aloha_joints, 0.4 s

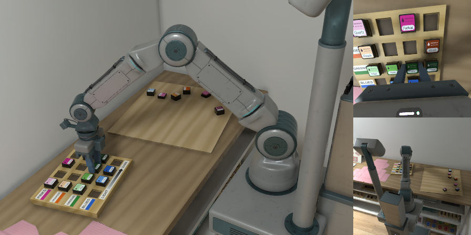R joints -16 41 10 89 -8 50 16, 587 225 41, 1 0 -100, 23 -97 0, 32. Torso joints 505. Base. Camera -219 945 877, 46 -70 -54, -85 -52 -5
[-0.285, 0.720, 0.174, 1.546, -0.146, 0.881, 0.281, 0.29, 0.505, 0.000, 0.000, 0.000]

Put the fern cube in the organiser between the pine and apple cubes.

[-0.294, 0.723, 0.167, 1.544, -0.153, 0.883, 0.290, 0.38, 0.505, 0.000, 0.000, 0.000]
